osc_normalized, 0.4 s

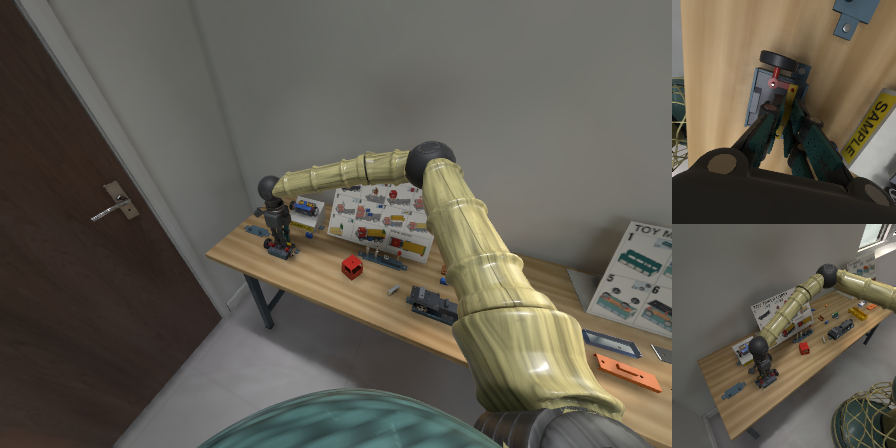R 808 5 58, 1 0 -100, 77 -64 1, 11. Base. Head -16 40. Camera 132 -24 675, 74 -21 -64, -27 -96 0

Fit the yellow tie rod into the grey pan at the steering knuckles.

[0.001, -0.001, -0.008, 0.004, 0.014, -0.014, 1.00, 0.000, 0.000, 0.000, 0.000, 0.000]
